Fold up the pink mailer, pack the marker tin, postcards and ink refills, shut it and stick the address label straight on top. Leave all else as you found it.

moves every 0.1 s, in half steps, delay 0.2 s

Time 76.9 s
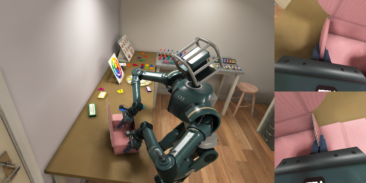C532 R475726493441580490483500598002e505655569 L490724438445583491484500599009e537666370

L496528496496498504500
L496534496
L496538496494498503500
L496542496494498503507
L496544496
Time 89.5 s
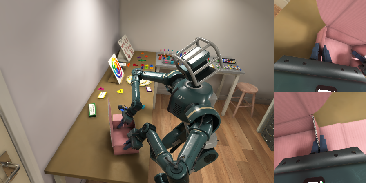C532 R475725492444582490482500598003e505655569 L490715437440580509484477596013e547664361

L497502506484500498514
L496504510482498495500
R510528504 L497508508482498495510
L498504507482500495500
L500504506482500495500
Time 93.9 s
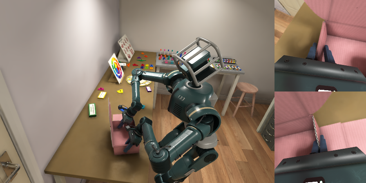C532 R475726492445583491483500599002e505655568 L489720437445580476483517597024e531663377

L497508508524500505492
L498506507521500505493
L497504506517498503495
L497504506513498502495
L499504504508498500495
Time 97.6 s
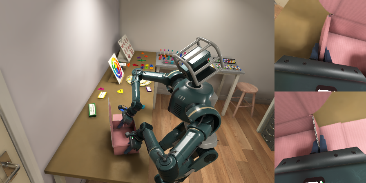C532 R475726492445583491483500599002e505655568 L490725437447584492485500599013e537665370

L494530494496496510500
L494520494
L494514494
R510536504500500492500 L493506496497498508500
R511534503502500487500 L494500497
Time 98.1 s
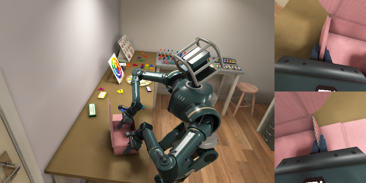C532 R475726492445583491483500599002e505655568 L490725437446584492484500599013e538665370

R511534503500500483500 L494500497
R513534504502498482500
hold
R511532503502500484500
hold
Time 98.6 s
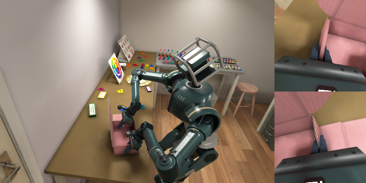C532 R475726492447585491483500598003e505655568 L490723437444582491484500599013e538665370

hold
R510530502502500487500
R511530503502500484500
R511530503502500482500
R511528503502498482500
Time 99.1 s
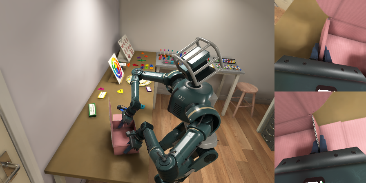C532 R475726492449586492483500599002e505654568 L490723437444582491484500599013e538665370

hold
L499510496
hold
hold
L499510496499498501495
L499514496
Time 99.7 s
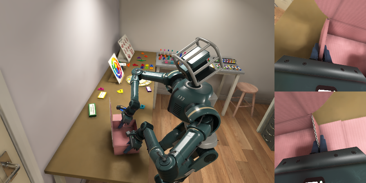C532 R476727492453588492482500598002e505654568 L490723437443582491484500599013e538665370

L499520496
L499526496
R507524502 L499534496
L499540496499500499503
L499544496
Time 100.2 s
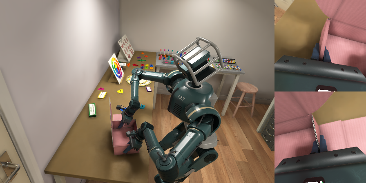C532 R476727492453588492482500598002e505654568 L489723437443582491483500599010e538665370

L499546496
hold
hold
L496540493
hold
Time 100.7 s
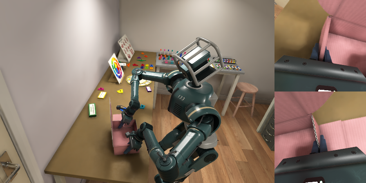C532 R476727492453588492482500598002e505654568 L490725437446584492484499599012e538666370

hold
L496542493
L496544493493498507500
L496546493
L496548493491498508500
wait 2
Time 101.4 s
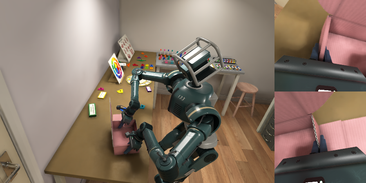C532 R476727492453588492482500598002e505654568 L490725437446584492484500599013e538666370

hold
R506520500500500492510
R504514501500500494511
R503510500500500497500
R499502499499500501500
hold
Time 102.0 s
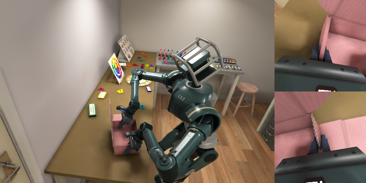C532 R476727493454588492483500598013e505654568 L490725437446584492484500599013e537666370

R499504499499500501500
R496504499499500504500
R493506498498500507500
R487508498498500510500
R486512500498500510500e499500496
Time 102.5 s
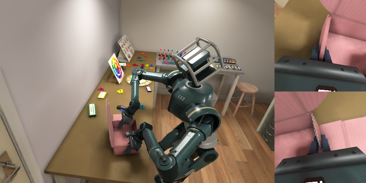C532 R476727492451587491483501598013e505654568 L490725437447584492485500599013e537666370

R487514498500500508500e499506496
R489516500500500508500e500514497
Re500510497
R497514500
hold
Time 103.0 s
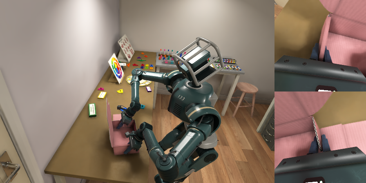C532 R473727492445583490482500598013e505655568 L490725437447584492485500599013e537666370

hold
L496548493494496508495
hold
hold
L494546491491496508500
hold
L494546491491496508496
L494546491493496510504
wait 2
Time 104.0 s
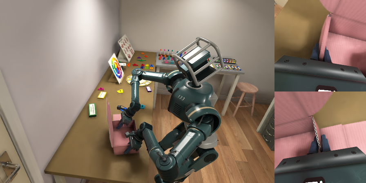C532 R473727492445583490482500598013e505655568 L490725437447584492485500599011e537666370

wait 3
L494538494494496508490
L494530494496496510500
L494522494
L494514497
L494514497
hold
hold
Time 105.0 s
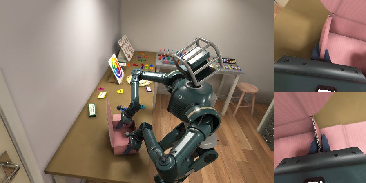C532 R473727492445583490482500598013e505655568 L490725437447584491484500599009e537666370

R504508501
R507506502
R507506502 L494514497
hold
L494520494
L494528494
L494534494494496508500
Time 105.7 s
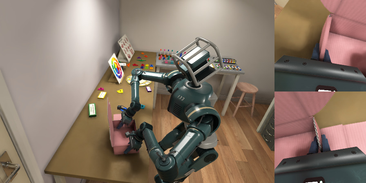C532 R474727492445583490482500598013e505655568 L490725437446584492485500599009e537665370

L493538493493496510510
L494538491493496510504
hold
L496540493
hold
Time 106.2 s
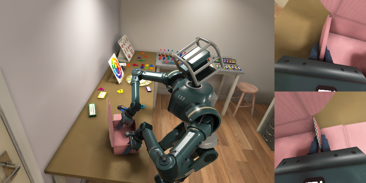C532 R474727492445583490482500598013e505655568 L490725437446584491485501599018e537665370

L496542493
L496546493
hold
hold
hold
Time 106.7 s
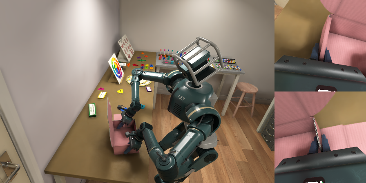C532 R474727492445583490482500598013e505655568 L490725437446584491485501599013e537666370

hold
R506496500500500500513 L494538494497496508496
R513480502500500500522 L496532496496496507494
R518458502 L496526496496498507500
R521442505500500500514 L496520496496498507495
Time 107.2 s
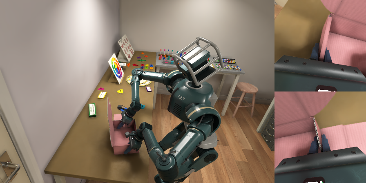C532 R474726492445583490482500598017e505654568 L490725437447585492485500599012e537666370

R527434513500500492500 L497514497497498506495
R529436522500500483500 L497508497499498504495
R522454529502500476500
R512474533503498469503
R504488533502498465500
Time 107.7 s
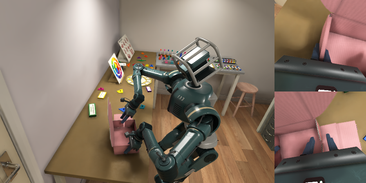C532 R481711495450586490483501598040e508646574 L490725437448585492485500599009e537665370

R502492534502498465500
R502494534501498466500
R499496537501500466500
R495502547501500466500
R488508559501498469503
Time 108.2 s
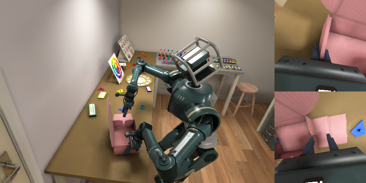C532 R483706505479597491482505598043e513642582 L490725437448585492485500599009e537665370

R475524569500498480500
R465540573502500490500e521514527
R463548569e518514522
R466550560e515518519
R478556538e508524511
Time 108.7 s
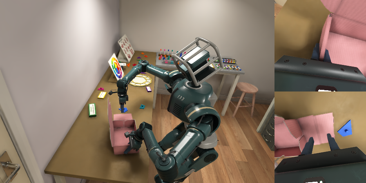C532 R478710522502600491483509598046e517645589 L490725437448585492485500599009e537665370

R491558514e499520501
R497538503
hold
hold
hold
